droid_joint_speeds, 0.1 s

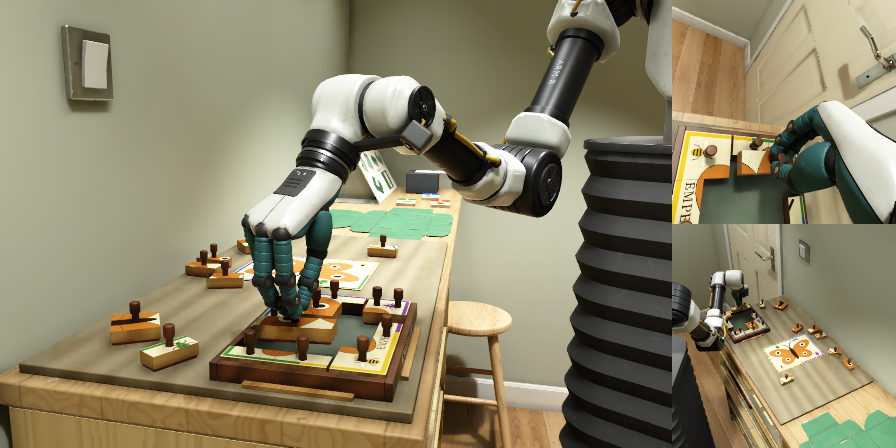R joints 27 5 87 6 -77 -3, 581 -257 86, 0 -1 -100, 100 4 0, 3, tips 15 36 124, 24 55 125, 6 54 126, -10 43 56, -22 41 51. Torso joints 436. Base. Camera 970 163 277, -72 -67 -19, -68 73 1

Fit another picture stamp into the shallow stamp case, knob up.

[0.02, -0.01, -0.06, -0.01, 0.04, 0.00, 1.00, 0.000, 0.000, 0.000, 0.000, 0.000, 0.000, 0.000, 0.000, 0.000, 0.000, 0.000, 0.000, 0.000, 0.000, 0.000, 0.000, 0.000, 0.000, 0.00]
